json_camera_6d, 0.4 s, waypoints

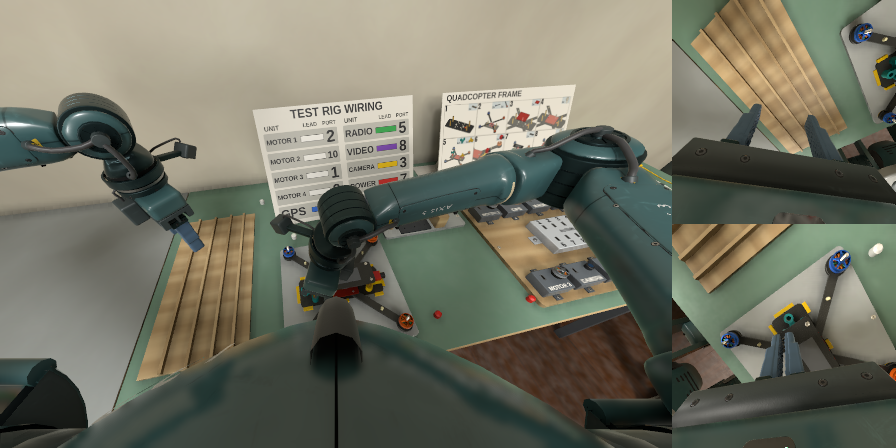R -42 119 434, -26 61 75, 16 -73 66, 5. L -286 21 425, 0 66 75, 81 44 -38, 62. Base. Head 0 48. Camera 479, 0 -67 -74
{"right": {"position": [-0.042, 0.119, 0.434], "rotation": [-0.953, -0.291, -0.089, 0.162, -0.733, 0.660], "gripper": 0.005}, "left": {"position": [-0.286, 0.021, 0.425], "rotation": [0.586, -0.606, 0.539, 0.810, 0.442, -0.385], "gripper": 0.062}, "base": [0.000, 0.000, 0.000], "head": [0.001, 0.837]}

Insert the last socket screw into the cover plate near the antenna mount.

{"right": {"position": [-0.042, 0.125, 0.442], "rotation": [-0.953, -0.291, -0.089, 0.163, -0.733, 0.660], "gripper": 0.000}, "left": {"position": [-0.286, 0.021, 0.425], "rotation": [0.586, -0.606, 0.539, 0.810, 0.442, -0.385], "gripper": 0.062}, "base": [0.000, 0.000, 0.000], "head": [0.001, 0.836]}
